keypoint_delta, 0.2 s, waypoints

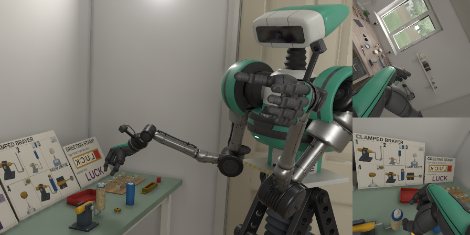R -237 477 1671, -38 90 -22, -61 -6 79, 22, tips 15 20 124, 15 71 125, 6 44 74, -10 41 66, -21 39 59. L 139 49 738, -91 -15 -38, -36 -14 92, 96, tips 15 12 123, 21 -106 124, 4 -106 125, -13 -107 122, -28 -104 102. Base. Camera 658, 1 15 99, 100 -5 0

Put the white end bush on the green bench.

R507511494465485505486488493t500513498i501488497m500500499r500500499l500500499 L500500499 B500500500
